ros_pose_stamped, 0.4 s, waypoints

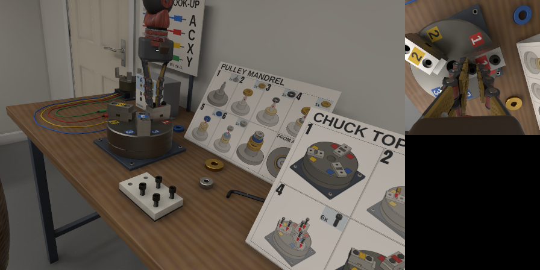R 560 -256 154, 0 0 -100, 73 -69 0, 13. Camera -149 -656 408, 87 28 -41, 35 -93 11
pose: {position: {x: 0.5596, y: -0.2562, z: 0.1539}, orientation: {x: -0.919, y: -0.395, z: 0.001, w: 0.001}}
gripper: {position: 0.0134}

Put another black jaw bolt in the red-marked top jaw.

pose: {position: {x: 0.5594, y: -0.2567, z: 0.1531}, orientation: {x: -0.997, y: 0.071, z: 0.001, w: 0.001}}
gripper: {position: 0.0003}
